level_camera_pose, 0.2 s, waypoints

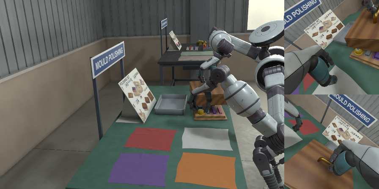R 401 526 1786, 0 100 1, -100 0 2, 6, tips 21 46 153, 29 73 154, 6 73 154. L 300 596 1489, 1 100 0, 82 0 -57, 42, tips 21 -26 153, 30 -89 155, 5 -89 154. Base. Camera 733, -2 31 95, 100 6 0
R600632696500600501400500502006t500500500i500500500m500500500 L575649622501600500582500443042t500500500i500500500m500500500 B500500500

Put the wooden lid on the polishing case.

R600643690500600501401500510000t503532486i500476490m501488494 L575649622500600500582500443043i500499500m500501500 B499500500
